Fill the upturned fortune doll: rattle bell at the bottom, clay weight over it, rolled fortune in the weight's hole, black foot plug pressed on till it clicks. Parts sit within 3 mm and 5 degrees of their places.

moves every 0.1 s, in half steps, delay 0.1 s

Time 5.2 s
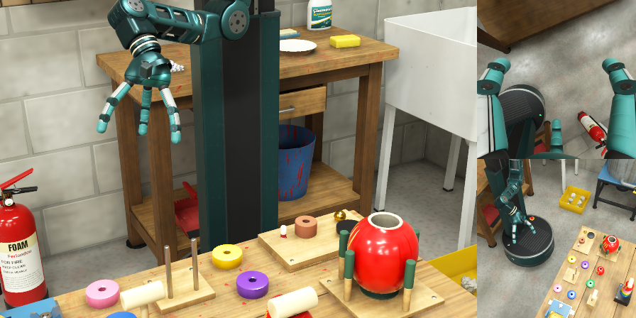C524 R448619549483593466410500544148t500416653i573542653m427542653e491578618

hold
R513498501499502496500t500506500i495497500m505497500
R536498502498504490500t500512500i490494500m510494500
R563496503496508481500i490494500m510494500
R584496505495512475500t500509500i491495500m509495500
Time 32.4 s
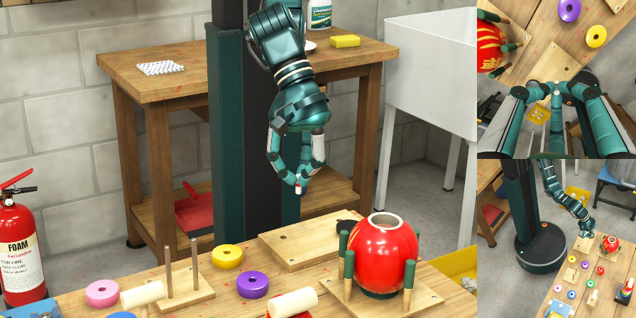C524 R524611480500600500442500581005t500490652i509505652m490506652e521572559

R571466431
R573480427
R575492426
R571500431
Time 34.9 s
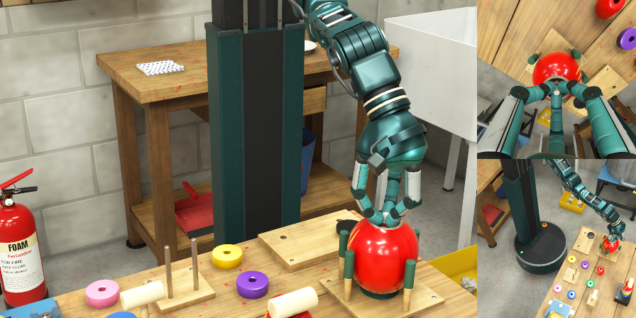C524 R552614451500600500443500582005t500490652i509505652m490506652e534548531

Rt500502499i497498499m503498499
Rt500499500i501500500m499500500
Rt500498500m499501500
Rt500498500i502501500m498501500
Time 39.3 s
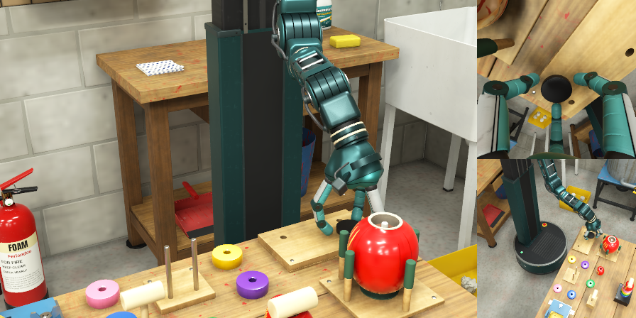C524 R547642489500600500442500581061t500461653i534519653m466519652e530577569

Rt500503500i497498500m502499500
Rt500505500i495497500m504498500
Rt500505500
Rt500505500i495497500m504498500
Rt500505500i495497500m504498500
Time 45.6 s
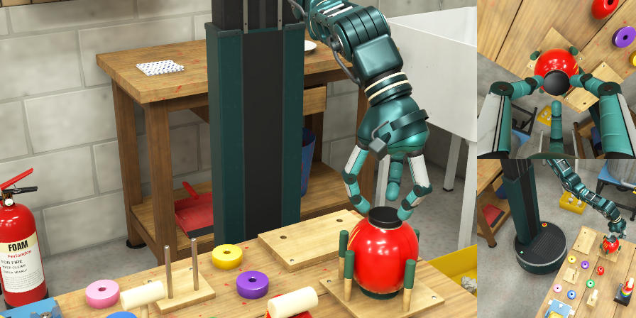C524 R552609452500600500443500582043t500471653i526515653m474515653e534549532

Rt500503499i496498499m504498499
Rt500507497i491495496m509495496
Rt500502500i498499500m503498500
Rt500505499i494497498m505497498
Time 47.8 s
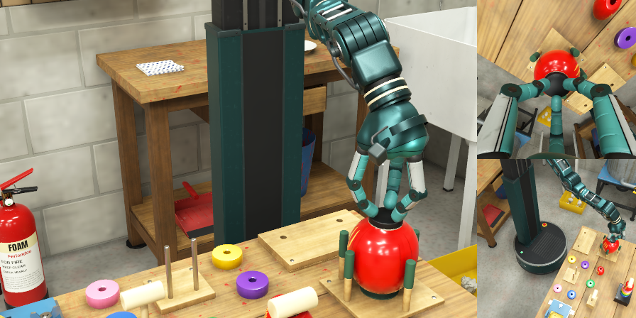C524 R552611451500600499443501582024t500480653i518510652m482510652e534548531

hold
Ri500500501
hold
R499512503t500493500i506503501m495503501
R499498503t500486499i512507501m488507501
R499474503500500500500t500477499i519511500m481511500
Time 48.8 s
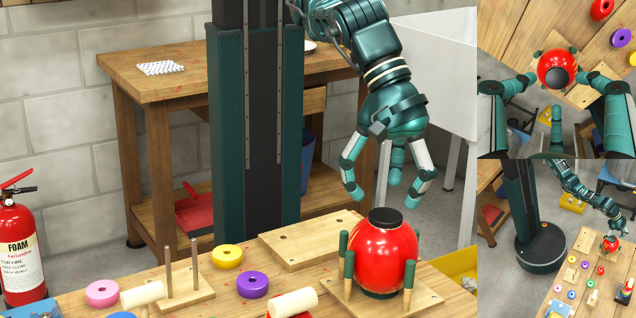C524 R552603452502600496443505582074t500455651i539523652m460523652e533552535

R490466541472500478500m500500501
R490474546472500478500i499500500
R488482550471500479500
R489486554471500479500
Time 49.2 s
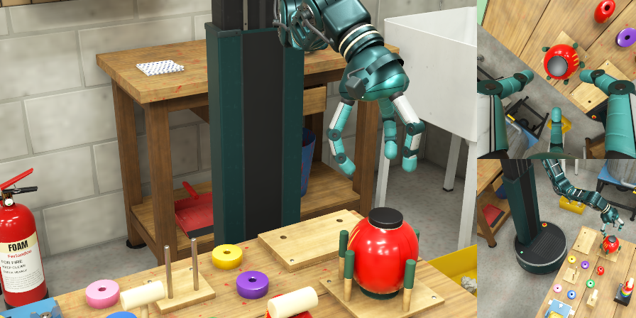C524 R551595460516596477445528579081t500451653i542525652m458525653e529566549

R488490557472500478500
R487490555472500478500
R488492552471500479500
R490492548475500481500
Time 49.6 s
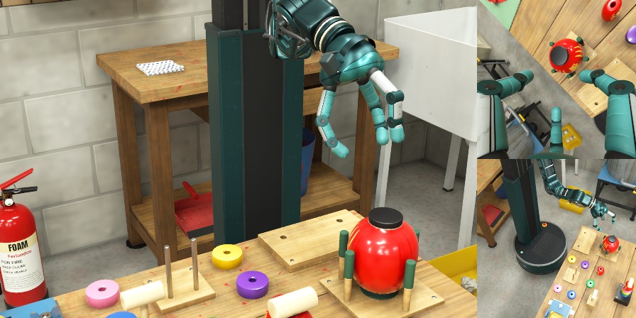C524 R549592470529586458451551570081t500451653i542524652m458524653e525576568

R491494540484500487500
R494494526
R498498511
hold
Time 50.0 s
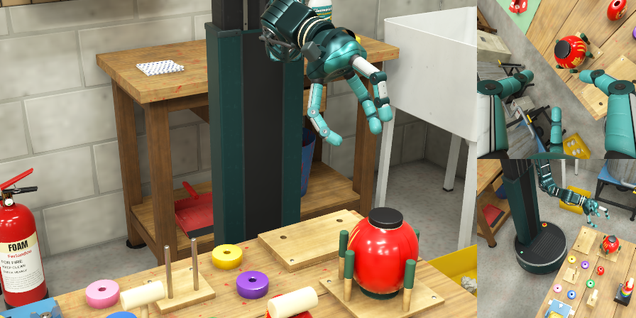C524 R547590479536577447456564563081t500451653i542524652m458524653e525580581

hold
hold
hold
hold
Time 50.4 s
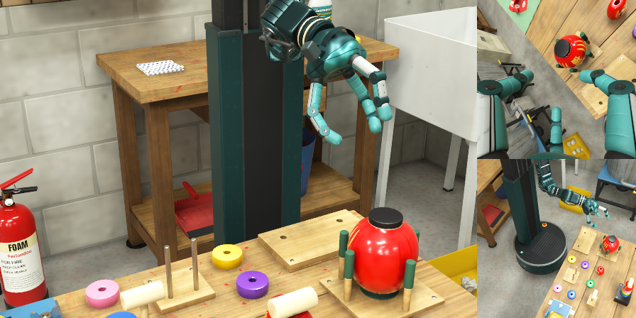C524 R547590479536577447456564563081t500451653i542524652m458524653e525580582

hold
hold
hold
hold
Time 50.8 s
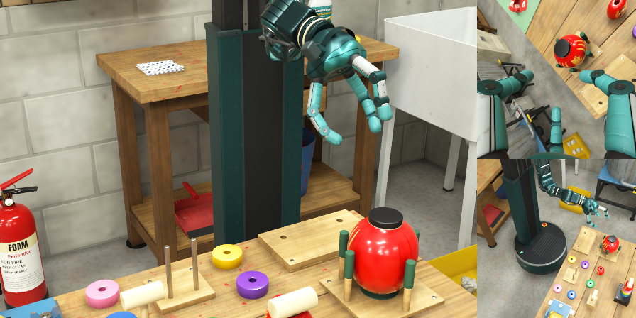C524 R547590479536577447456564563081t500451653i542524652m458524653e525580581

hold
hold
hold
hold
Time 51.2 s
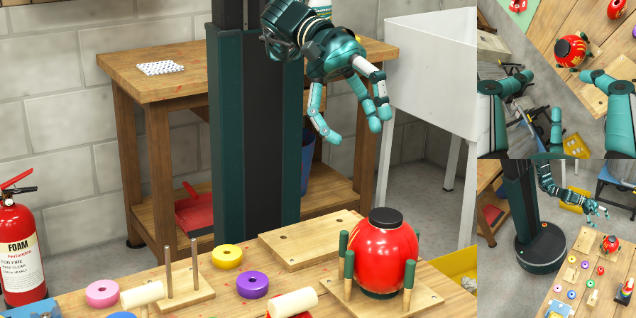C524 R547590479536577447456564563081t500451653i542524652m458524653e525580581

done
